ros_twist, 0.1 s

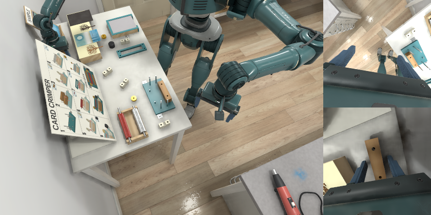R 508 -490 21, 14 14 -98, 72 -69 0, 54. L 498 299 202, 0 0 -100, 0 -100 0, 110. Base. Camera 860 286 832, -40 -22 -89, -49 87 1

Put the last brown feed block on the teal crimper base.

right_twist: {linear: {x: 0.000, y: 0.000, z: 0.000}, angular: {x: 0.00, y: 0.00, z: 0.00}}
right_gripper: {position: 0.014}
left_twist: {linear: {x: 0.000, y: 0.000, z: 0.000}, angular: {x: 0.00, y: 0.00, z: 0.00}}
left_gripper: {position: 0.110}
cmd_vel: {linear: {x: 0.000, y: 0.000}, angular: {z: 0.00}}
